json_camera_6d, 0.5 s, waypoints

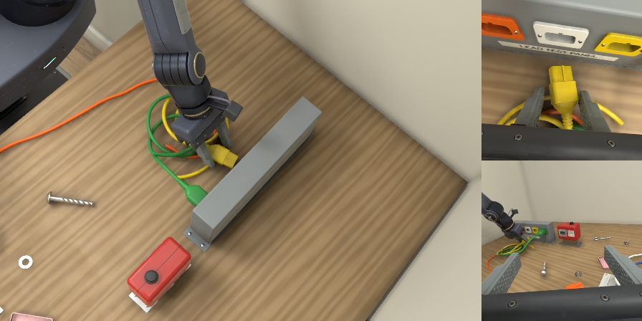R -553 43 815, 97 20 13, -15 93 -33, 110. L -46 -19 1105, 25 62 74, -61 70 -38, 45. Camera 1841, 13 -37 -92
{"right": {"position": [-0.553, 0.043, 0.815], "rotation": [0.190, -0.300, -0.935, -0.149, 0.932, -0.329], "gripper": 0.110}, "left": {"position": [-0.046, -0.019, 1.105], "rotation": [0.754, 0.355, -0.552, -0.608, 0.697, -0.381], "gripper": 0.045}}

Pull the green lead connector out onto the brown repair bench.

{"right": {"position": [-0.553, 0.043, 0.815], "rotation": [0.190, -0.301, -0.935, -0.149, 0.932, -0.330], "gripper": 0.110}, "left": {"position": [-0.067, -0.037, 1.044], "rotation": [0.722, 0.315, -0.615, -0.620, 0.688, -0.376], "gripper": 0.045}}
